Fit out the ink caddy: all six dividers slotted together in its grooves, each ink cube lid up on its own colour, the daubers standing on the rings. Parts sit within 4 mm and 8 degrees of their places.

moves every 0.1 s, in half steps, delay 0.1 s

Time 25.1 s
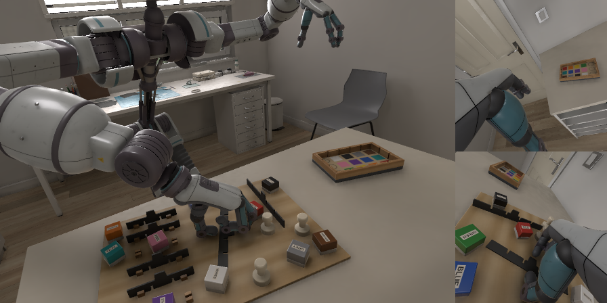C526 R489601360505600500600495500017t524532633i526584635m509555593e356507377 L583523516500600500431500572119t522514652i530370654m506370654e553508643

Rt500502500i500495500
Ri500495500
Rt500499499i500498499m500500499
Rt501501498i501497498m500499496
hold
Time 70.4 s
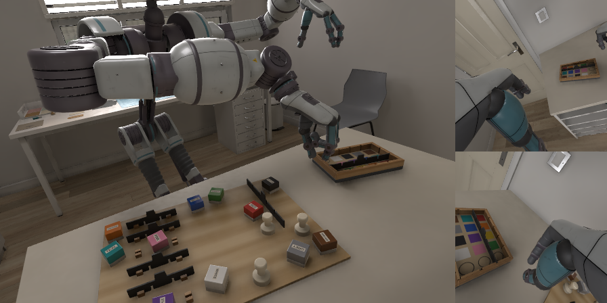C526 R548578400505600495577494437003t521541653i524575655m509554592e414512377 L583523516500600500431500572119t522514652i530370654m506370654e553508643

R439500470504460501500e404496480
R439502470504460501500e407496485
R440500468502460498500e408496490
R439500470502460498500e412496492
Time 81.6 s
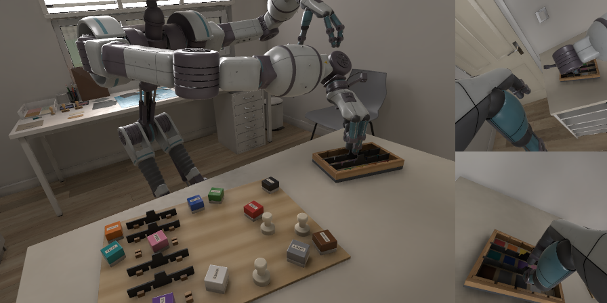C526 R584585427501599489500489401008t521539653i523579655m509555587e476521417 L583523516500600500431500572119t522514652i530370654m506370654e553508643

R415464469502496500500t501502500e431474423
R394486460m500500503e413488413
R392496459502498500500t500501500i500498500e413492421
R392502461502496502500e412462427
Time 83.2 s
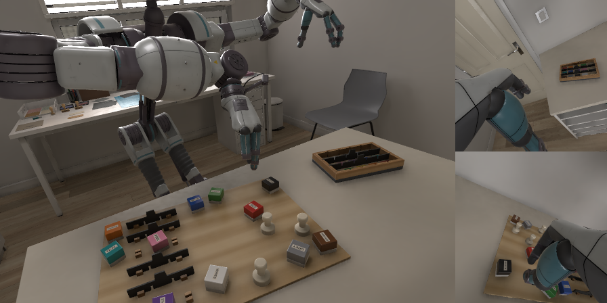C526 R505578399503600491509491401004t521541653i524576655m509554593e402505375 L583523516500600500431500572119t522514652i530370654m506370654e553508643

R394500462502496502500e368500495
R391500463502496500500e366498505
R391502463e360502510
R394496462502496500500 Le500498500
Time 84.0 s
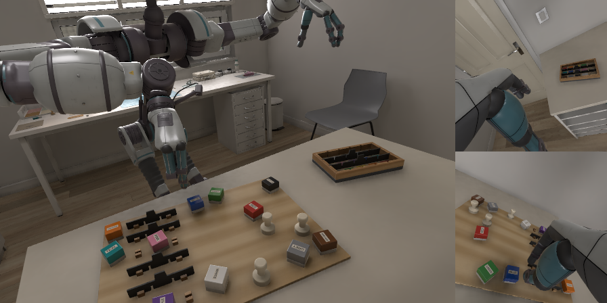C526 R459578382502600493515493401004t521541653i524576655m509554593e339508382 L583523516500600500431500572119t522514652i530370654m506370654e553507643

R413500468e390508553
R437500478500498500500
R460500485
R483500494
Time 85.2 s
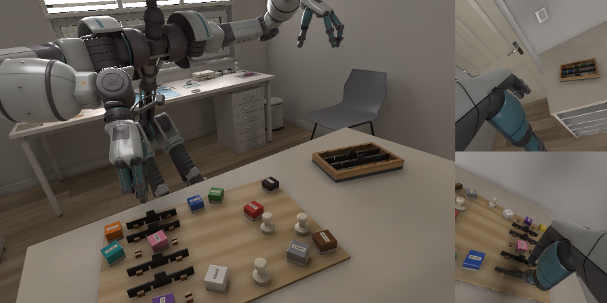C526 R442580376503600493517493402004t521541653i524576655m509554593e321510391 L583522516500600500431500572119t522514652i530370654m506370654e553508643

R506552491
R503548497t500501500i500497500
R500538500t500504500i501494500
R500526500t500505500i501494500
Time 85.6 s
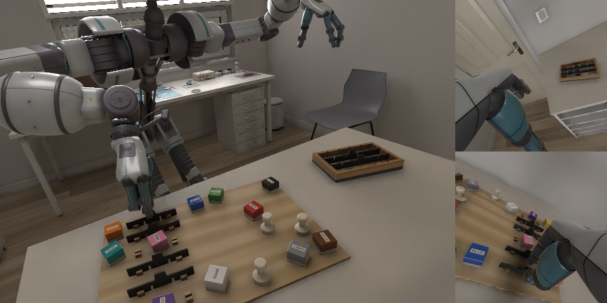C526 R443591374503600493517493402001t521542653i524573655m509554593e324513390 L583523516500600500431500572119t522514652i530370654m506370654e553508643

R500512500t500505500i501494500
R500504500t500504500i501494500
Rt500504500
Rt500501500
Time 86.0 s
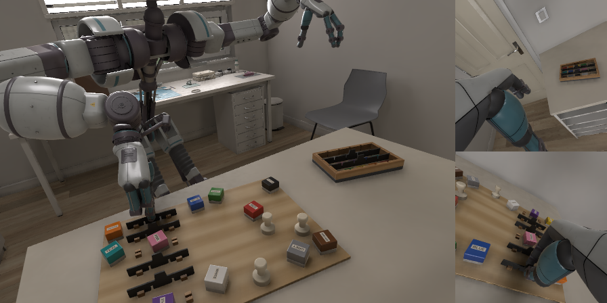C526 R443593374503600493517493402000t521547653i525567656m509554593e324513390 L583523516500600500431500572119t522514652i530370654m506370654e553508643

Rt500503499i500495498m500500499
Rt501506498i501493498m500499496
Ri501494498
Rt501507498i501493498m500500496
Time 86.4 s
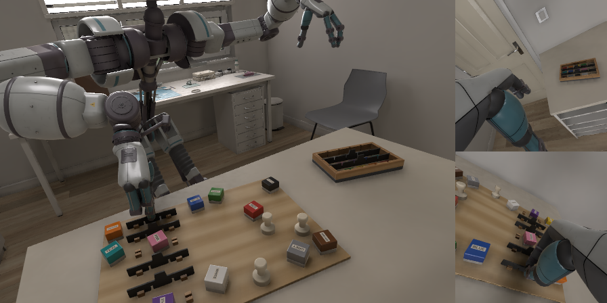C526 R443593374503600493517493402000t521547653i525566655m509554590e324513390 L583523516500600500431500572119t522514652i530370654m506370654e553508643

Rm500500496
R500492500m500500496
R500480500m500500496
R504458501e496484501
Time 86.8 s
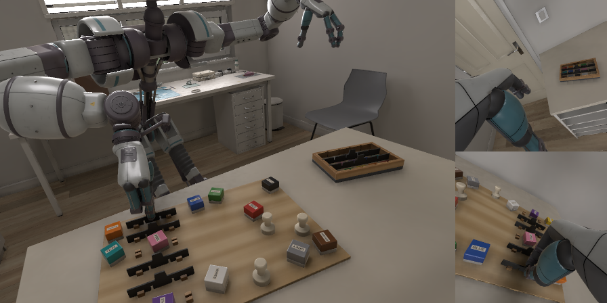C526 R443592374503600493517493402000t521547653i525566655m509554585e324513390 L583523516500600500431500572119t522514652i530370654m506370654e553508643

R510432502m500501497e498480500
R533424509500492502500e521476488
R568440524500482502500
R597466532500474502500
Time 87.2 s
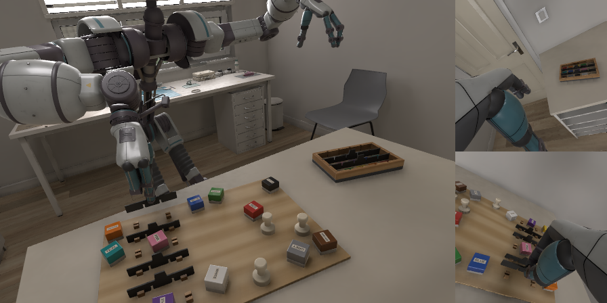C526 R447579376503600493520493402000t521547653i525566655m509555582e325510389 L582522516500600500431500572119t522514652i530370654m506370654e553508643

R611486535500472502500
R613498534500472500500e603484460
R613500536500470500500
R611500537500470500500
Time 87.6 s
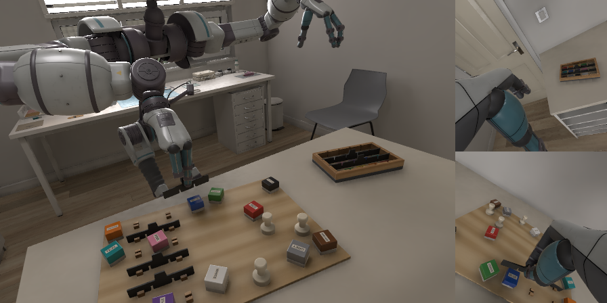C526 R472576384503600493541493409000t521547653i525566655m509555582e348506379 L583523516500600500431500572119t522514652i530370654m506370654e553508643

R612500538500470500500
R613500536500472498500e599492481
R613500536500470498500e598490485 Le498496502
R613498536498470498500e597490489
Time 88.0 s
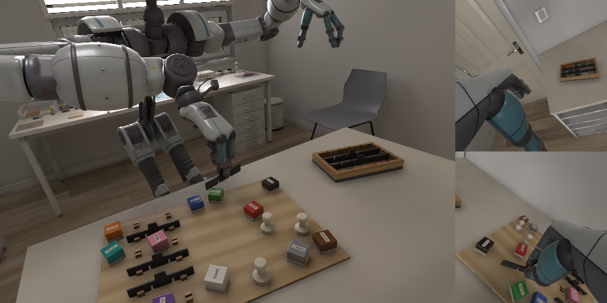C526 R492576390503600494557493418000t521547653i525566655m509555582e364505375 L583522516500600500431500572119t522514652i530370654m506370654e553508643

R611504537498470500500e598500493
R613496536498472498500e593496498 Le500498502
R611500535500472498500e590498500
R611504537500470498500e591502504 Le500506498
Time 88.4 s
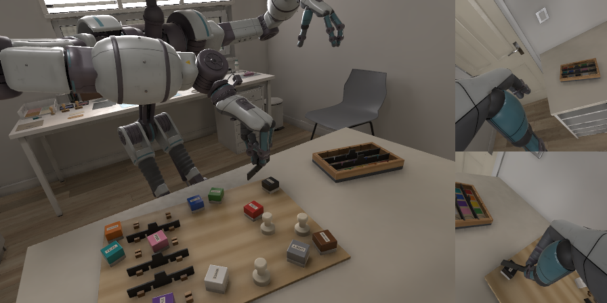C526 R515576398504600494572493431000t521547653i525566655m509555582e385503374 L583522516500600500431500572119t522514652i530370654m506370654e553507643

R613496536498470498500e588500508
R613498536498470498500e590500512
R611504535498472498500e591502516
R613498534498470498500e588498520
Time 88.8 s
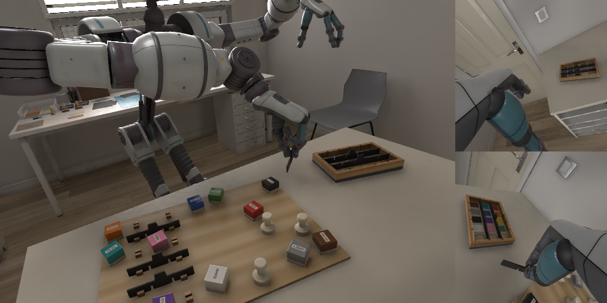C526 R537576406505600495585493448000t521547653i525566655m509555582e404503375 L583523516500600500431500572119t522514652i530370654m506370654e553508643

R611500533498470498500e591502525
R611502533498470498500e592504529
R611500533498472498500e591502533
R611498533498472498500
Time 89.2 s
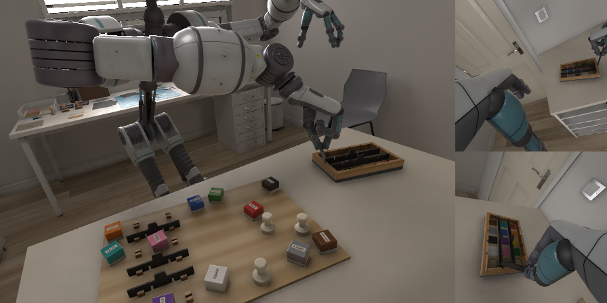C526 R563576414506600495595493469000t521547653i525566655m509555582e428502382 L583522516500600500431500572119t522514652i530370654m506370654e553507643

R611502535498472498500
R613500534498470498500e588514544
R613502534498470498500e591512551
R606506530497474497500e588514555
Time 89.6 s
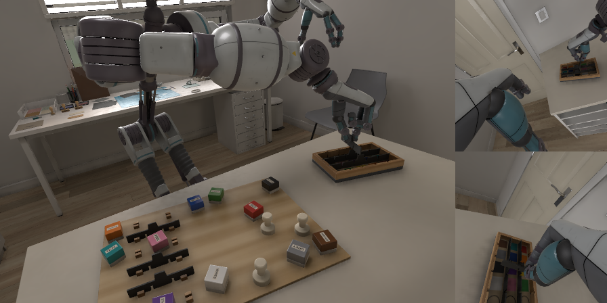C526 R586576422506600496599493489000t521547653i525566655m509555582e447505392 L583523516500600500431500572119t522514652i530370654m506370654e553508643

R594512527497478497500
R568520517498484498500
R533528507
R507526497498498498500
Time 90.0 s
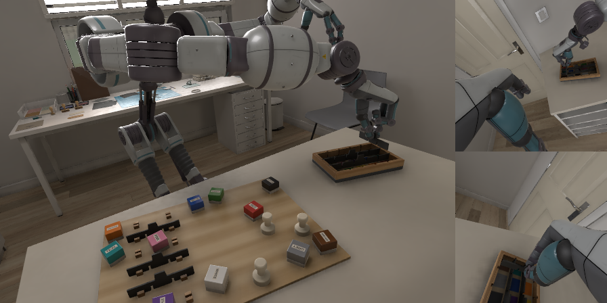C526 R600579426507600496600493501000t521547653i525566655m509555582e459508399 L583523516500600500431500572119t522514652i530370654m506370654e553508643

R497516495
R498510498
R500508500500500498500
R500508500
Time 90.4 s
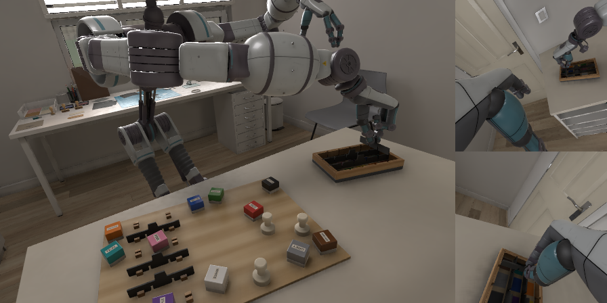C526 R600582426508600495600492501000t521547653i525566655m509555582e459511400 L582522516500600500431500572119t522514652i530370654m506370654e553507643

R500504498
hold
hold
hold
hold
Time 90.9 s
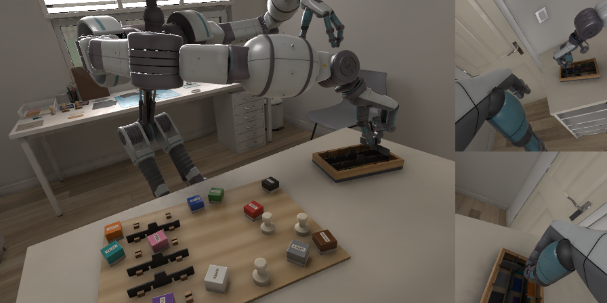C526 R600583426508600495600492501000t521547653i525566655m509555582e459512400 L583523516500600500431500572119t522514652i530370654m506370654e553507643

R502504498502500500500
R502508498
R502510498504500501500
R503510497
R502512498
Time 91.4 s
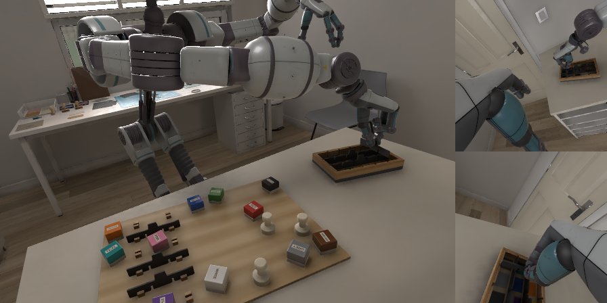C526 R600584426508600497600492501000t521547653i525566655m509555582e460513400 L583523516500600500431500572119t522514652i530370654m506370654e553507643

R500512500
R500510502502498500500
R500508502
R500506502504500501500
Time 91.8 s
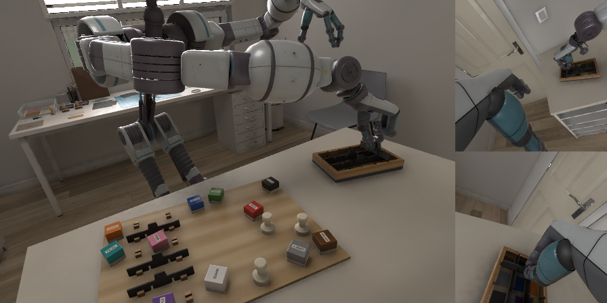C526 R601587426508600498600492502000t521547653i525566655m509555582e460515400 L583523516500600500431500572119t522514652i530370654m506370654e553507643

R500504498506500501500
R501506496508500502500
R501508496508500502500
R500508498
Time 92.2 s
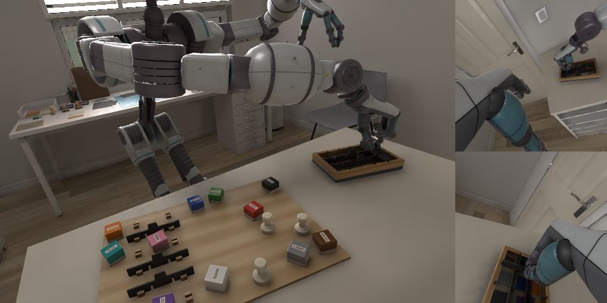C526 R601588426507600502600493502000t521547653i525566655m509555582e460517400 L583523516500600500431500572119t522514652i530370654m506370654e553507643

R500510498e502500500
R500512498
R500512500
R500510500
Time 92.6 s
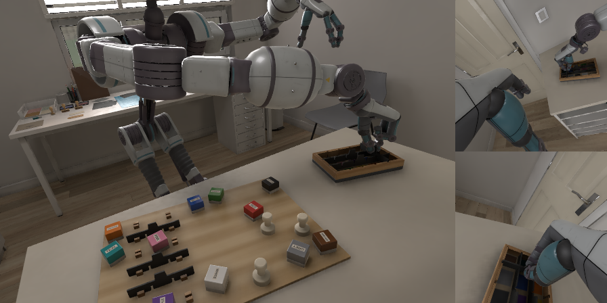C526 R601590425506600504600494501000t521547653i525566655m509555582e460518401 L583523516500600500431500572119t522514652i530370654m506370654e553508643

R500512500
R500512500
R500510500
R500500500
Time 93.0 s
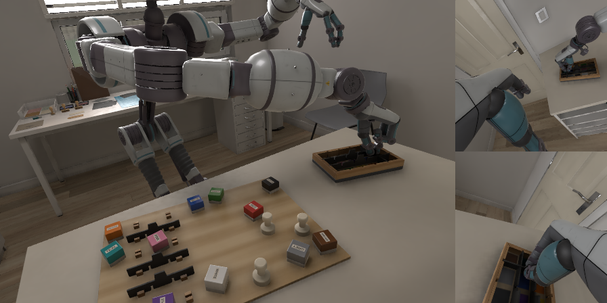C526 R601592425507600504600493501000t521547653i525566655m509555582e460519401 L583522516500600500431500572119t522514652i530370654m506370654e553508643

hold
hold
hold
hold
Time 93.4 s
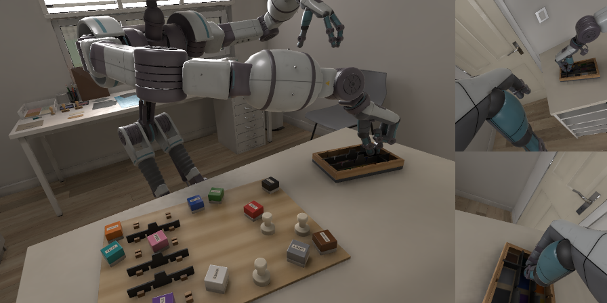C526 R601591425506600504600493501000t521547653i525566655m509555582e460519401 L583523516500600500431500572119t522514652i530370654m506370654e553508643

hold
R500502500t501505499i501495499m500500499
R500504500t500502500i500498500
Rt500499500i500501500m500500501
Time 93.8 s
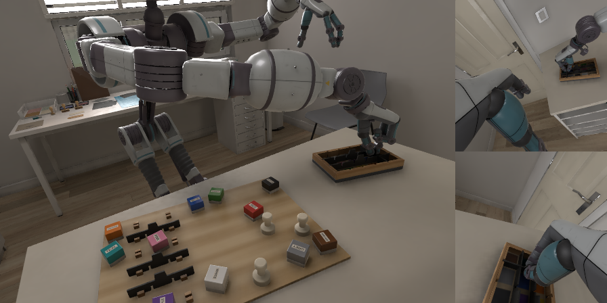C526 R601591425506600504600493501000t521547653i525566655m509555582e460519401 L583522516500600500431500572119t522514652i530370654m506370654e553508643

Rm500500501
Rt500499500i500501500
R500500500t500499500i500501500
R500488500t500497500i499503500
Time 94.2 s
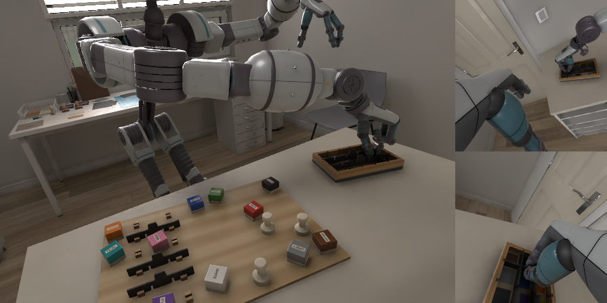C526 R601592425506600504600494501000t521546653i525567656m509555582e460519401 L583523516500600500431500572119t522514652i530370654m506370654e553508643

R498470498t500493499i499508499m500500503
R491444494500504500500t500494500m500499507
R478430487500508500500t500497500m500500504e476454478
R448440468500514500500t501500500m500500503e450448460
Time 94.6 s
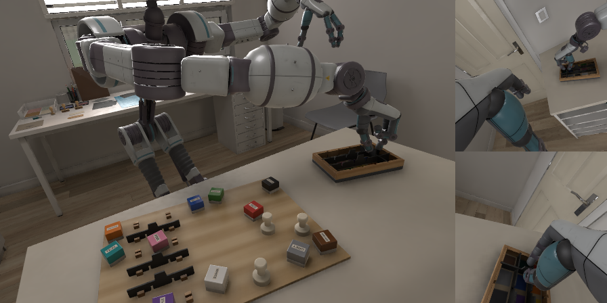C526 R600585425507600503600493500004t521540653i524574655m509554587e458514398 L583523516500600500431500572119t522514652i530370654m506370654e553508643

R419464449502522502500m500500503e427454449
R404486435502526502500t500501500m500500503e410470443
R402494435502528502500m500500503e411476449
R399504436502528502500m500500503e412484454
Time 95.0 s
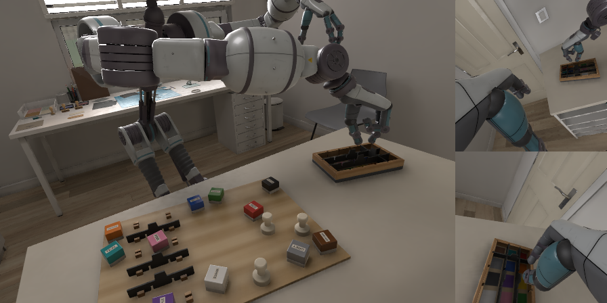C526 R584577414507600502599494485004t521540653i524576655m509554590e441507388 L582523516500600500431500572119t522514652i530370654m506370654e553508643

R401500437502528502500e409486457
R401504439501528504500e410494461
R401500437499528504500e415488469
R402498435499526504500e412488472
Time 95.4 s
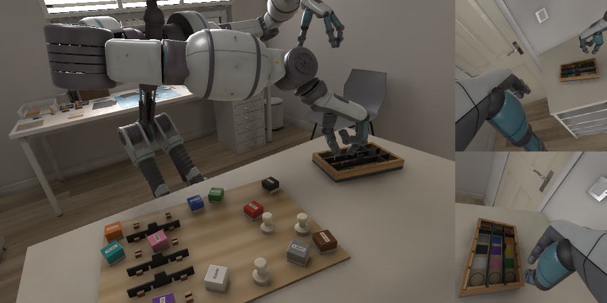C526 R566578403506600502594495467004t521541653i524576655m509554593e427505381 L583523516500600500431500572119t522514652i530370654m506370654e553508643

R401500437500526502500e411490476
R399504436500528502500e413498478
R403498437500528502500e414494483
R401504437501528504500e415502485
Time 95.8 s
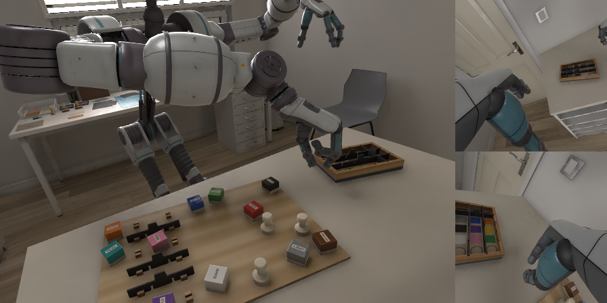C526 R547577390506600500586494450004t521541653i524576655m509554593e408503376 L583522516500600500431500572119t522514652i530370654m506370654e553507643

R404496435500528502500e414496489
R401500437500528502500e415498493 Le500498500
R401498437500528502500e415494497
R402498435500528502500
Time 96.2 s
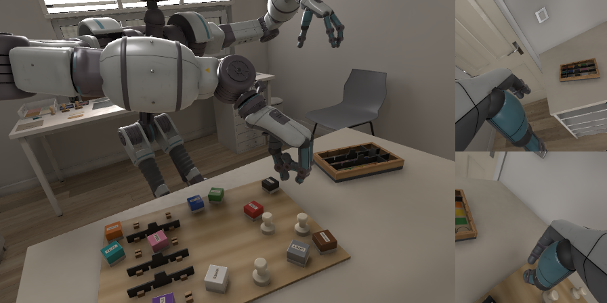C526 R527578377505600499575495434004t521541653i524576655m509554593e390504374 L583523516500600500431500572119t522514652i530370654m506370654e553509643

R401504437499528504500
R401502437500528502500e419506504
R404500435498528502500e423496507
R402500435498528502500
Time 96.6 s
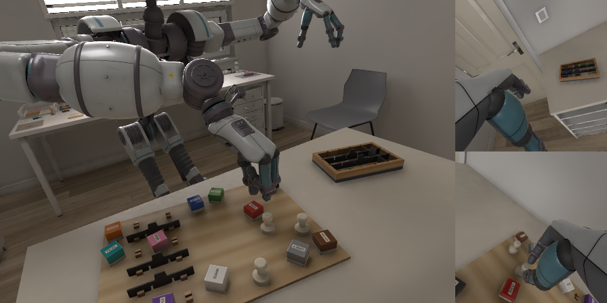C526 R504578362505600497559495419004t521541653i524576655m509554593e369504375 L583523516500600500431500572119t522514652i530370654m506370654e553508643

R403496437498528502500
R401500437500528502500e427504514
R401500437500528500500e429502517
R402500435500528500500e428502519
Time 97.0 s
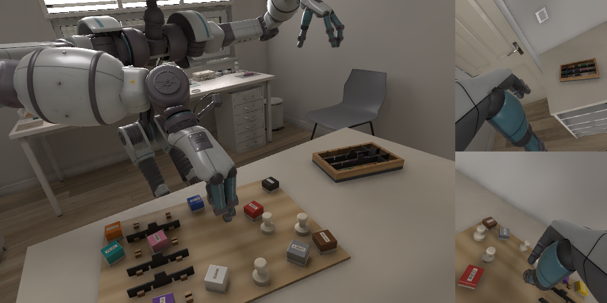C526 R484578349504600496542494409004t521541653i524576655m509554593e353505378 L583522516500600500431500572119t522514652i530370654m506370654e553508643

R403502437498528502500e432506520
R411498441498526502500e445502518
R419500449498524502500
R439502462500518500500
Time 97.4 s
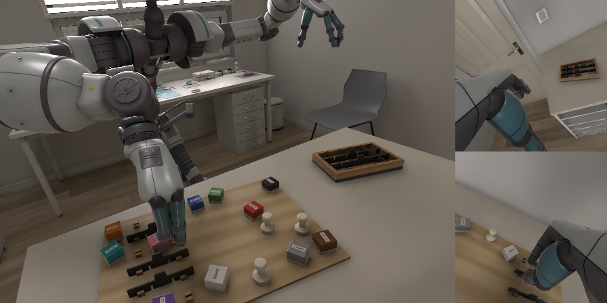C526 R465578337503600494524494403004t521541653i524576655m509554593e341506382 L583522516500600500431500572119t522514652i530370654m506370654e553508643

R463498475500512500500
R484500488
hold
hold
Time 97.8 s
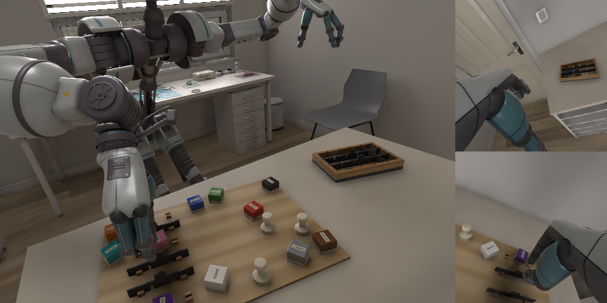C526 R458578332503600494517494402004t521541653i524576655m509554593e338507383 L582522516500600500431500572119t522514652i530370654m506370654e553508643

R500500500
hold
R500504498
R503512497
R505526495
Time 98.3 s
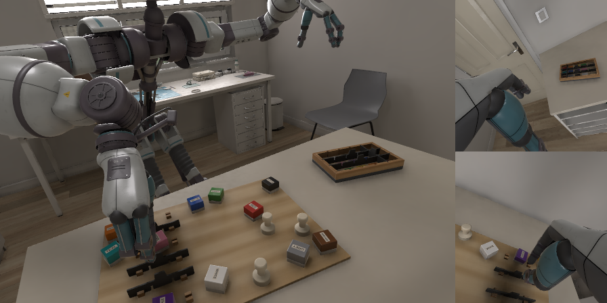C526 R458578332503600494517494402004t521541653i524576655m509554593e338507383 L583522516500600500431500572119t522514652i530370654m506370654e553508643

R506542493
R506552493
R503554497e513510495
R502544498498500500500t500503500i500498500
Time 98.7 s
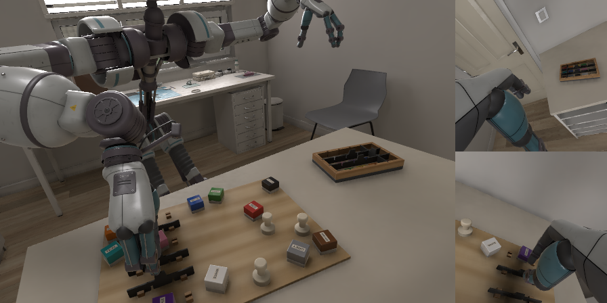C526 R459585331502600494517494402004t521541653i524576655m509554593e340509382 L583523516500600500431500572119t522514652i530370654m506370654e553508643

R500530500t500505500i500496500
R500518500
Rt500504500i500496500
R500502500t500504500i500496500
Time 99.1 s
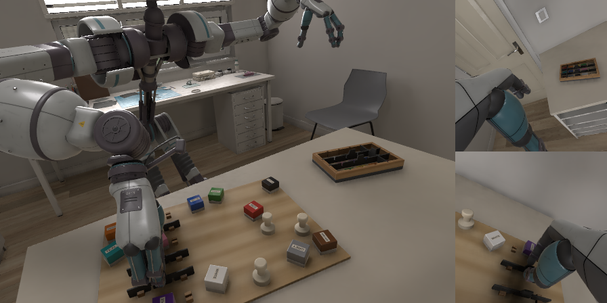C526 R459592331502600493517493402000t521545653i524573655m509554593e342510381 L583523516500600500431500572119t522514652i530370654m506370654e553508643

Rt500504500i500496500
Rt500504500i501496500
Rt500500499i500499500
Rt500503499i500496499m500500499
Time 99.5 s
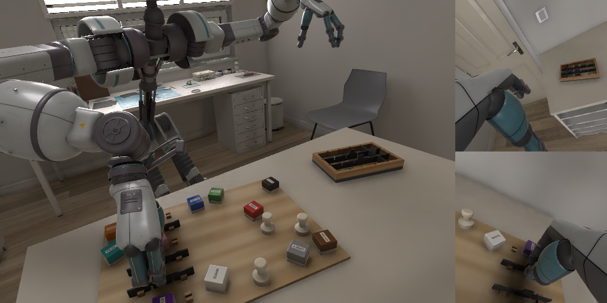C526 R459592331503600493517493402000t521548654i525569655m509554593e342510381 L583523516500600500431500572119t522514652i530370654m506370654e553508643

Rt501505498i501495498m500499496
hold
R500498500t501506498i501495498m500500496
R500488500m500500496
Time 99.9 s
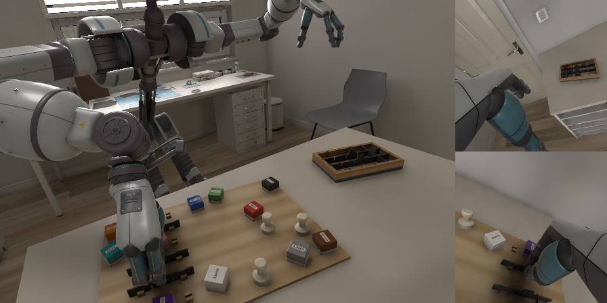C526 R459592331503600493517493402000t522549653i525568655m509553590e342510381 L583523516500600500431500572119t522514652i530370654m506370654e553508643

R500472500m500500496
R503444503m500500496
R514424509500496500500e498476502
R541430528500488500500m500501497e515474495
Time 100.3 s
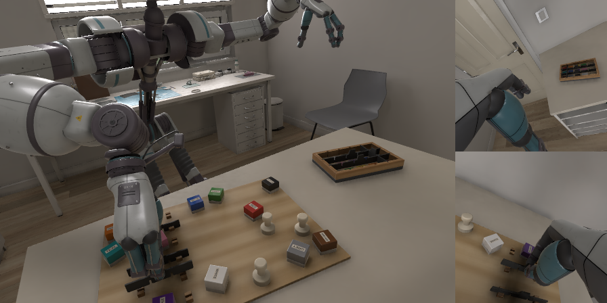C526 R459587331503600493517493402000t522549653i525568655m509554585e341509382 L583523516500600500431500572119t522514652i530370654m506370654e553508643

R571452549500478502500e536478488
R590478563500472502500e555488482
R596490565500470502500e562492481
R594500566500470500500e561494483
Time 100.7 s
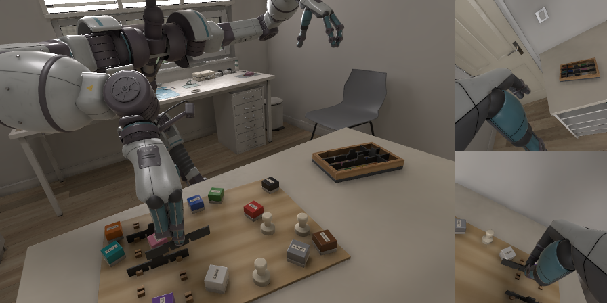C526 R471576339503600493529493405000t522549653i525568655m509555582e347505380 L582523516500600500431500572119t522514652i530370654m506370654e553507643

R594498566500472500500e563494483
R593500568500472500500e567496484
R595500569500470500500e569496487
R596500567500470500500e572494490 Le500500500
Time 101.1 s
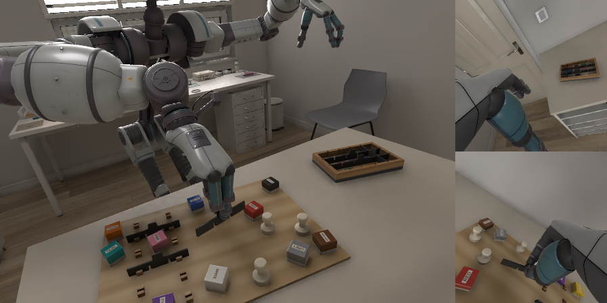C526 R493576354503600493550493414000t522549653i525568655m509555582e364504375 L582523516500600500431500572119t522514652i530370654m506370654e553508643

R596500567500470500500e576494490
R594504566500470500500e576500492
R594494564498470498500e575494496
R594500566500472498500e576496499
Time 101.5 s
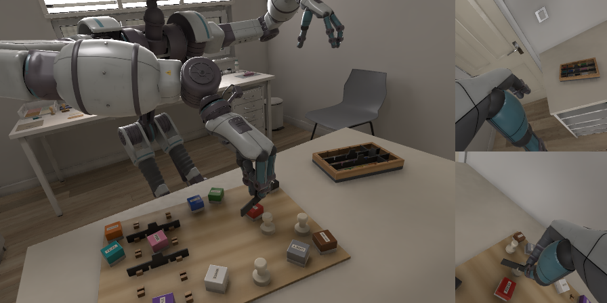C526 R512576368504600494567493426000t522549653i525568655m509555582e380502374 L583523516500600500431500572119t522514652i530370654m506370654e553508643

R594500566500472500500e582498502 Le500500502
R594500566500470500500e581498504
R593502568498470500500e583502506
R596496567498470498500e584496511
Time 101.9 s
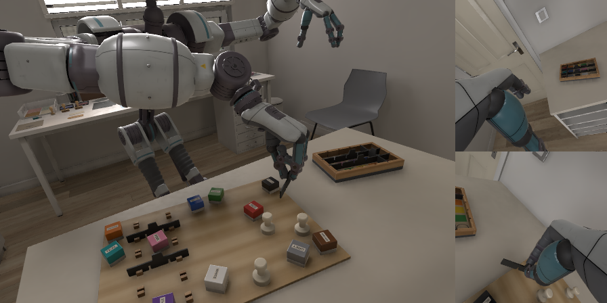C526 R529577380504600495579493440000t522549653i525568655m509555582e393502374 L582523516500600500431500572119t522514652i530370654m506370654e553508643

R594504566498472500500e587502513
R594496564498472498500e584500517
R594500566500470500500e586506519
R594500566500470500500e585502523 Le500498502
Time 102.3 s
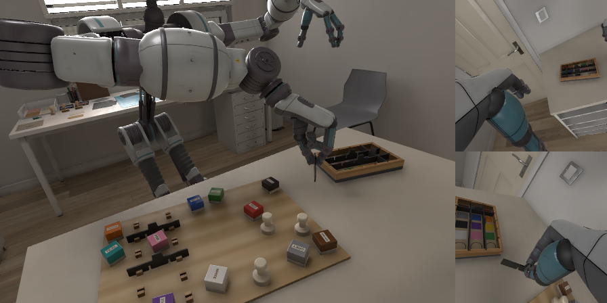C526 R551576395506600494591492459000t522549653i525568655m509555582e415501378 L583523516500600500431500572119t522514652i530370654m506370654e553508643

R594502566498470498500e586504528
R596496567498472498500e583502531
R592502566498472500500e586508536
R594500566498470498500e587508540
